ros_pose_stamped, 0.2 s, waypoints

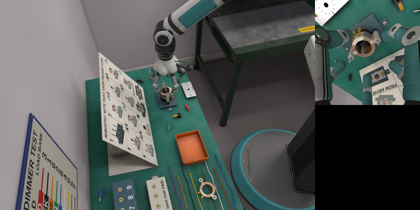R 689 12 127, 0 0 -100, 93 37 0, 80, tips 0 -48 147, 45 -15 147, 28 39 147, -28 39 147, -45 -15 146. Camera 555 717 884, 16 -60 -78, -98 -17 -7
pose: {position: {x: 0.6891, y: 0.0124, z: 0.1269}, orientation: {x: 0.562, y: 0.827, z: 0.001, w: 0.002}}
gripper: {position: 0.0798}
thumb: {thumb_x: 0.0000, thumb_y: -0.0481, thumb_z: 0.1471}
index: {index_x: 0.0453, index_y: -0.0147, index_z: 0.1468}
middle: {middle_x: 0.0277, middle_y: 0.0387, middle_z: 0.1469}
ring: {ring_x: -0.0285, ring_y: 0.0386, ring_z: 0.1468}
little: {little_x: -0.0452, little_y: -0.0146, little_z: 0.1465}

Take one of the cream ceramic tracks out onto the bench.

pose: {position: {x: 0.6984, y: 0.0004, z: 0.1269}, orientation: {x: 0.558, y: 0.830, z: 0.001, w: 0.001}}
gripper: {position: 0.0802}
thumb: {thumb_x: 0.0000, thumb_y: -0.0483, thumb_z: 0.1471}
index: {index_x: 0.0457, index_y: -0.0153, index_z: 0.1468}
middle: {middle_x: 0.0284, middle_y: 0.0392, middle_z: 0.1469}
ring: {ring_x: -0.0287, ring_y: 0.0387, ring_z: 0.1468}
little: {little_x: -0.0454, little_y: -0.0148, little_z: 0.1464}
